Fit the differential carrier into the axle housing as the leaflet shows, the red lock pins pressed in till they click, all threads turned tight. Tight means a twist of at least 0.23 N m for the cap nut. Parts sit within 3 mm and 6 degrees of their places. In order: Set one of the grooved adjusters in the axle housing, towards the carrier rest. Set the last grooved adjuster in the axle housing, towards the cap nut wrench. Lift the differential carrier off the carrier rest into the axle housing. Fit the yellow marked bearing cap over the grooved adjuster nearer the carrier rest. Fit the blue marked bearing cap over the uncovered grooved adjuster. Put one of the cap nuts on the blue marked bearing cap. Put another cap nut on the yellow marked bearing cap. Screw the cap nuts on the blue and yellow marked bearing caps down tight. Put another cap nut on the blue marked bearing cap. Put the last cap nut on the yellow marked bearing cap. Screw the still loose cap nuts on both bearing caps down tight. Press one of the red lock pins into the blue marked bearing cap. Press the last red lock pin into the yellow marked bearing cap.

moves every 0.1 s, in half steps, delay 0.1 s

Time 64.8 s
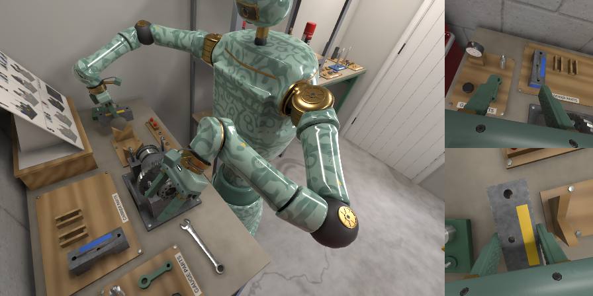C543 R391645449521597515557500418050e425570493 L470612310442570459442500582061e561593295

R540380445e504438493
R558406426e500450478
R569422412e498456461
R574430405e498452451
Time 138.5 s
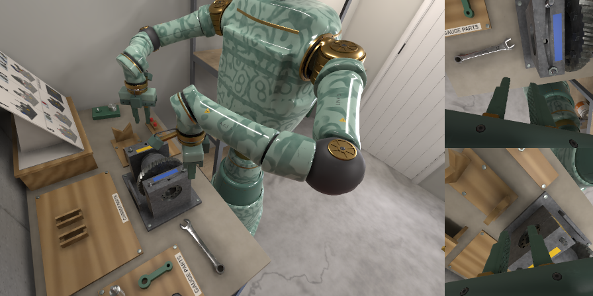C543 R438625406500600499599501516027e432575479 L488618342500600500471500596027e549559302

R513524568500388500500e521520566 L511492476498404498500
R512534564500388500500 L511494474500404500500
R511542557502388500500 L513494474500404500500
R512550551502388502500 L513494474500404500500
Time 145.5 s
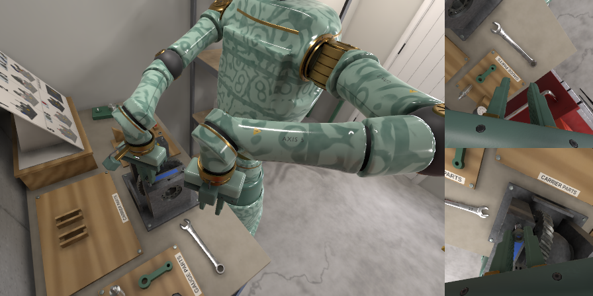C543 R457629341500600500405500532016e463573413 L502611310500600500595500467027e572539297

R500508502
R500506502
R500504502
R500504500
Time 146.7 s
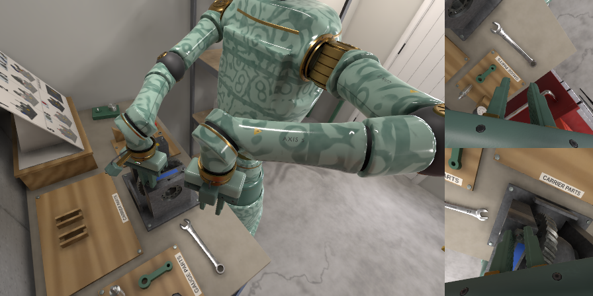C543 R457633341500600500405500532016e464574413 L502611310500600500595500467027e572539297

R500500500
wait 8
R500500500500500500511
hold
hold
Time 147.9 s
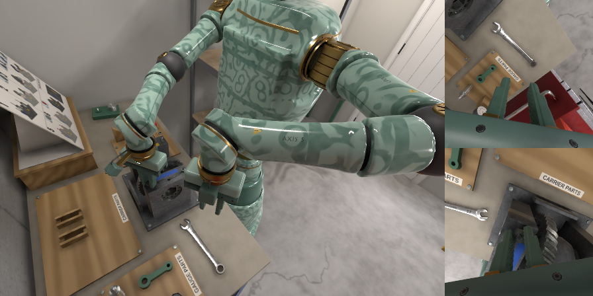C543 R457633341500600500405500533027e464574413 L502611310500600500595500467027e572539297

hold
R500482508 L485502513
R496446522 L452506535
R488432551 L417510559
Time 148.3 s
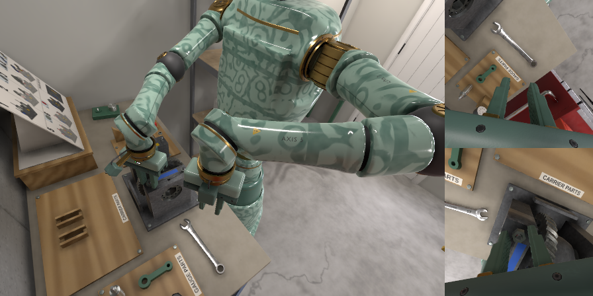C543 R457631342500600500405500532027e461574415 L500611312500600500595500468027e566539297

R477448593 L393512574
R474476629500502500500 L383514582
R473498645 L381514584
R474510648502502498500 L386516581
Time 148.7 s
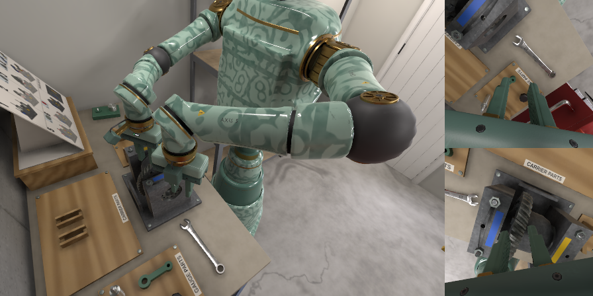C543 R453622362499600499406500533027e443578437 L478614327501600500595499467027e540539304

R474512646502504498500 L397522573
R474512646 L419532557
R474514646502502498500 L452544533
R475516644504502499500 L481542514
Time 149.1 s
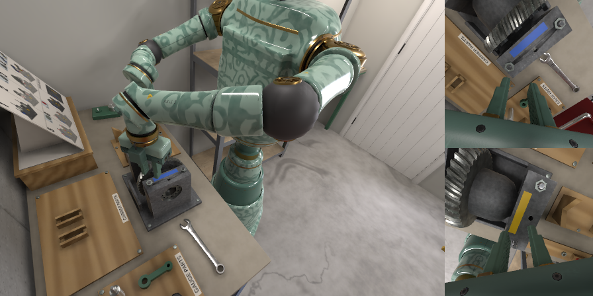C543 R447624392499600498406500535027e435580467 L459620340501600500595499467027e522545316

R475522642504504499500 L495524503
R478538636
R480562629502502500500
R485586615502502500500
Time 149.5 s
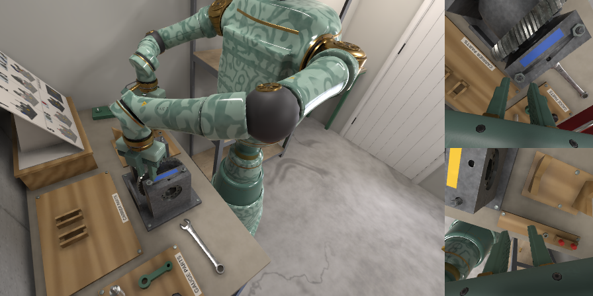C543 R443629417500600499407500537027e436580489 L457624341500600500595500467027e521547316

R489606596500504500500
R492614580
R494610568
R496594558502502500500
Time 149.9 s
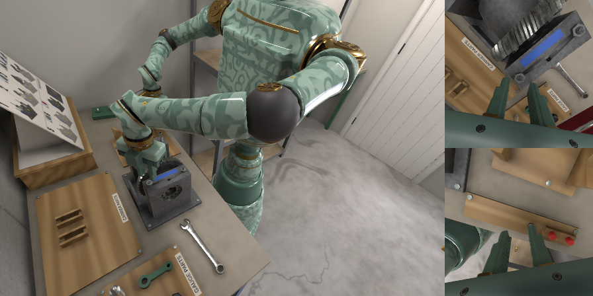C543 R440653440500600499408500539027e447584512 L457624341500600500595500467027e522547316

R499572545
R500546529
R500520512
R499504504
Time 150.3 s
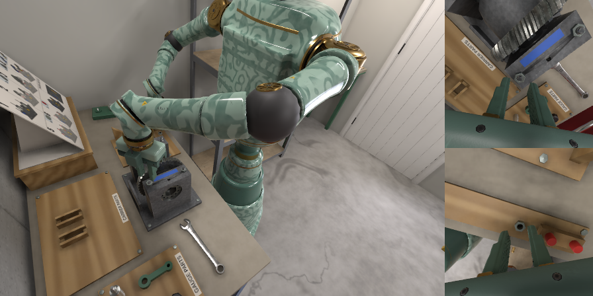C543 R439667448500600500408500540027e450585514 L457624341500600500595500467027e522547316

hold
hold
R502518500500494500500 L502518498
R502536500500488500500 L502536498
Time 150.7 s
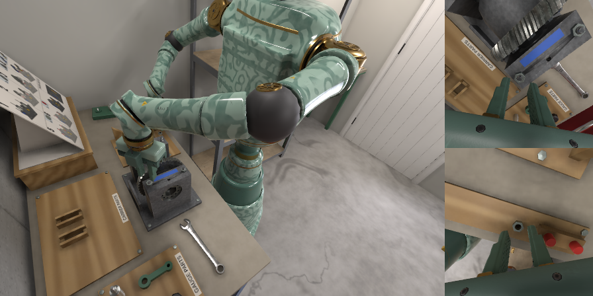C543 R439667448500600500408500539027e451585515 L457624341500600500595500467027e522547316

R502542500 L502542498
R500534500500496502500 L502536500
R502520500 L502522500
R502508500
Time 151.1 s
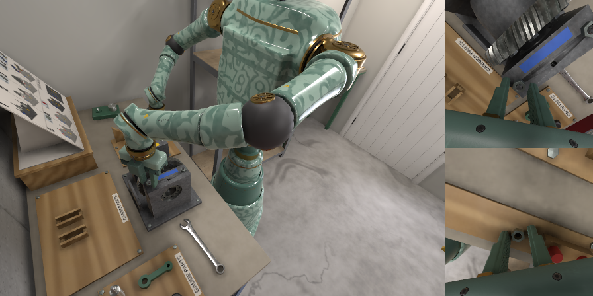C543 R439675448500600500406499534027e452589512 L458633341500600500595500467027e521552317

hold
hold
R502502500500500500473
hold
hold
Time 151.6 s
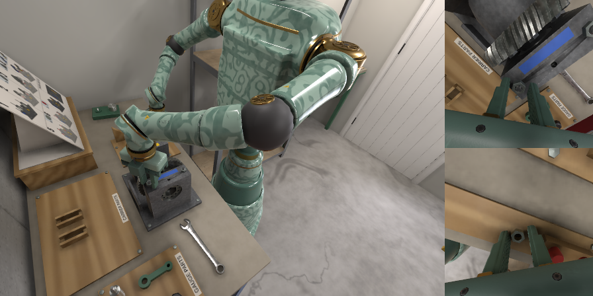C543 R440675448500600500406500534016e452589512 L458633341500600500595500467027e521553317

hold
R500482498500496500500
R501448496500490500500
R505412487500478500500
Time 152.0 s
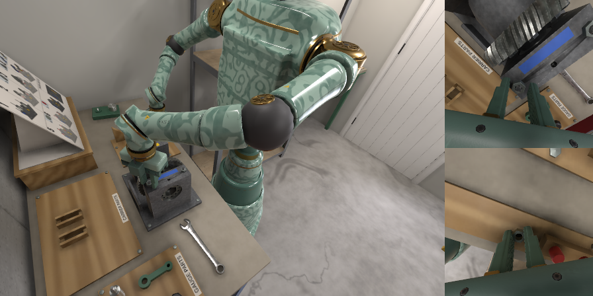C543 R440673448500600500405500532016e451587513 L457633341500600500595500467027e521552317

R511388478500464500500
R517378465500454498500
R521378455500450498500
R522382451500450498500
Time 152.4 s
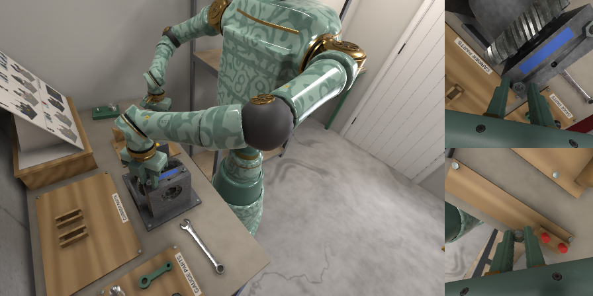C543 R442650442500600499400500506016e445579513 L458633341500600500595500467027e521552317

R525384448500448500500
R526396432502448500500
R528418412502448500500
R528450391500450498500e466516377
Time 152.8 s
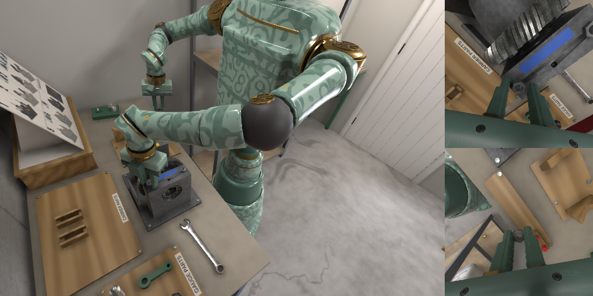C543 R447627430499600500405499469016e437576499 L458633341500600500595500467027e521552317

R527484379500450498500
R524506382500452500500
R521514394498456502500
R518514412498466502500
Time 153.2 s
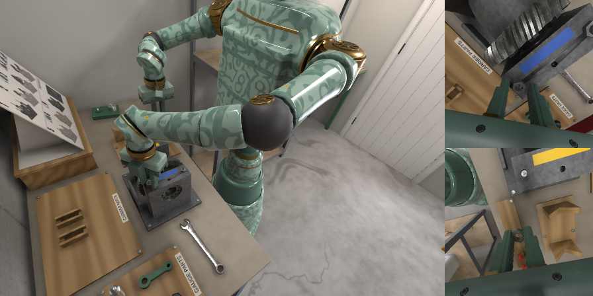C543 R452625406500600501422501438016e435582472 L457633341500600500595500467027e521552317

R515510434498474500500
R509506457498482500500
hold
R501502496
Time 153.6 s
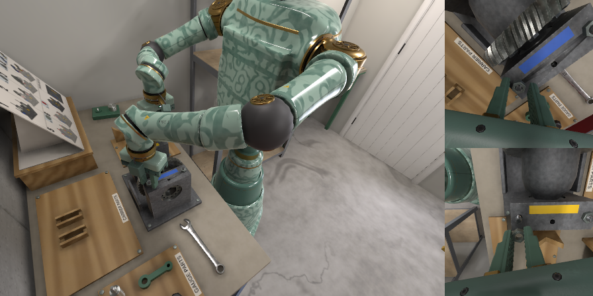C543 R454626394500600500433500426016e437584463 L458633341500600500595500467027e521552317

hold
hold
R502500500
R504504499
R507506495
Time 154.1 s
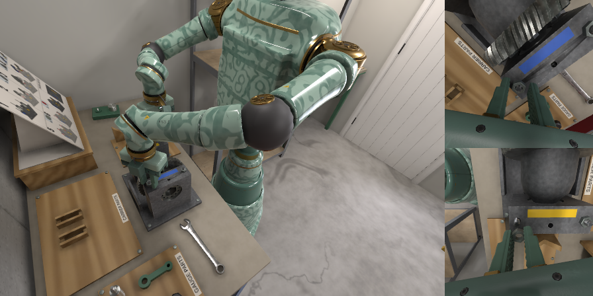C543 R455627393500600500433500425016e438585462 L458633341500600500595500467027e521552317

R509506496
R507508495
R504510499
R502510500
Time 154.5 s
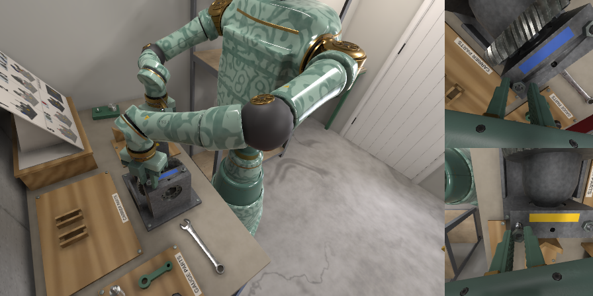C543 R456628392500600500433500425016e438585461 L458633341500600500595500467027e521552317

R500508500
R500506500
R500506500
hold
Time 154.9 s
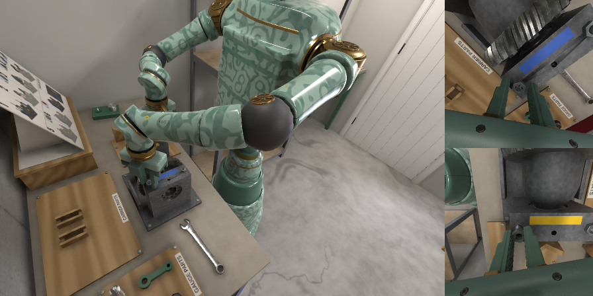C543 R456630392500600500433500425016e439587462 L458633341500600500595500467027e521552317

R502504500
R502504500
R500508500
R500510500e508514502
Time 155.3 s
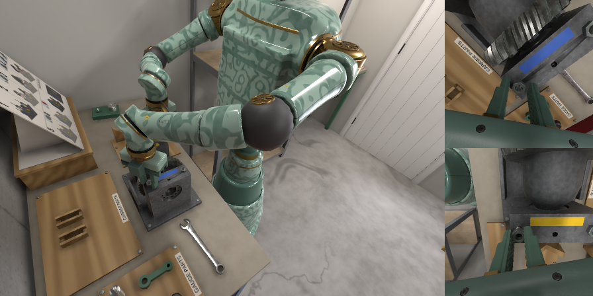C543 R456632392500600500433500425016e440588462 L458633341500600500595500467027e521552317

R500510500
R500508500
R500504500
hold
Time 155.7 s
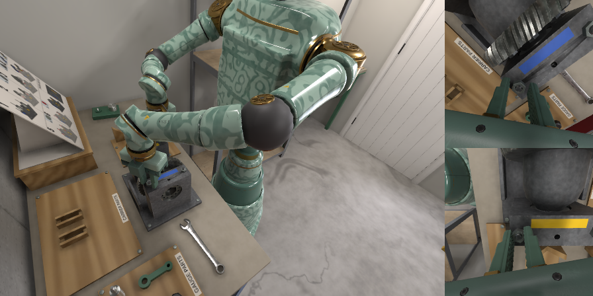C543 R456633392500600500433500425016e441590462 L458633341500600500595500467027e521552317

hold
L500500500500502500473
hold
hold
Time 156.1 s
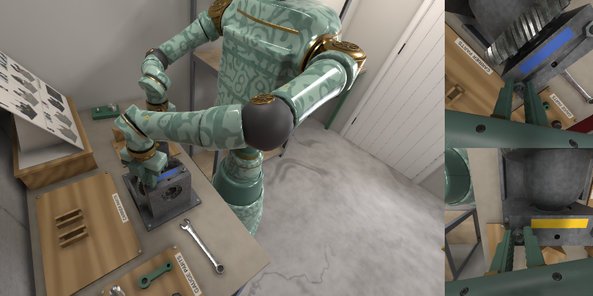C543 R456633392500600500433500425016e441590462 L457633341500600500594500467016e521553317

hold
R500502500500514500500 L502500500500514500500
R500502500500558500500 L502500500500556500500
R500502500500600500500 L502500500500598502500
R500502500500618500500e494488501 L502500500500618502500
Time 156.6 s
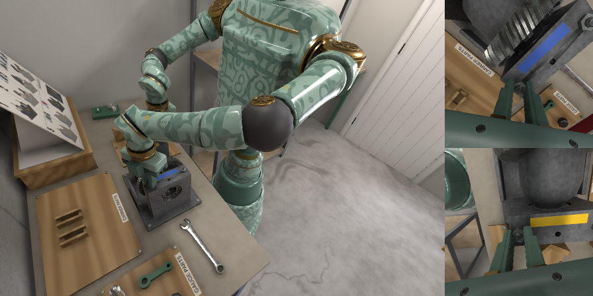C543 R456634392500600500416500446016e439588462 L457633341500600500582500443016e522555317

R500502500500622500500 L502500500500622500500
R500502500500622500500 L502500500500622500500
R500502500500622500500 L502500500500622500500
R500502500500622500500e492488498 L502500500500620500500
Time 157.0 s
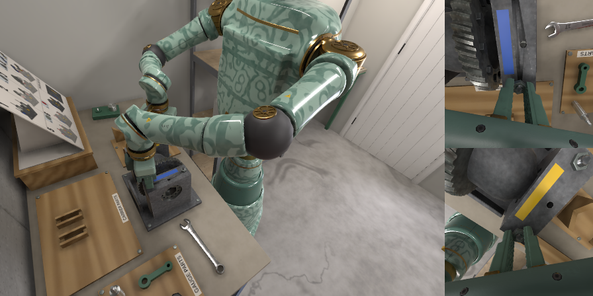C543 R456634392500600500402500518016e438585462 L457633341500600500520500402016e523558316

R500502500500622500500 L502500500500620500500e504514499
R500502498500622500500 L502500498500622502500
R500502498500622500500 L502500498500622502500
R500502498500622500500 L502500498500622500500
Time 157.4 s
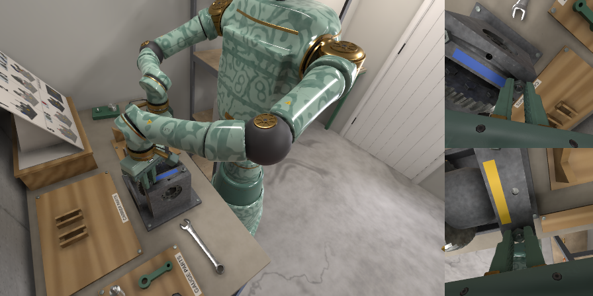C543 R456634392499600500460500592016e436581461 L457633341500600500430500429016e524563316

R500502498500622498500e496488499 L502500500500620500500
R500502500500622498500 L502500500500620500500
R500502498500622500500 L504502501500622500500
R500502498500622500500 L504502499500622500500
